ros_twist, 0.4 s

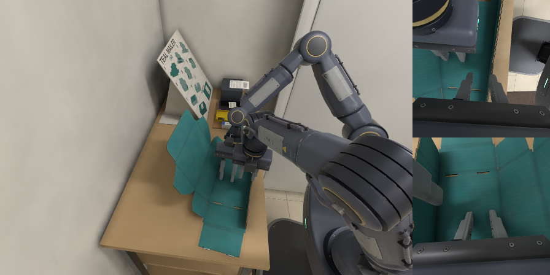R 468 3 18, -4 58 -81, 100 8 1, 30. L 399 22 84, 2 -1 -100, -100 -7 -2, 30. Base. Camera 387 474 680, 23 -68 -70, -95 -33 0

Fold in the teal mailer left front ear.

right_twist: {linear: {x: 0.000, y: 0.000, z: 0.000}, angular: {x: 0.00, y: 0.00, z: 0.00}}
right_gripper: {position: 0.030}
left_twist: {linear: {x: -0.139, y: 0.170, z: 0.015}, angular: {x: 0.01, y: 0.05, z: 0.00}}
left_gripper: {position: 0.000}
cmd_vel: {linear: {x: 0.000, y: 0.000}, angular: {z: 0.000}}
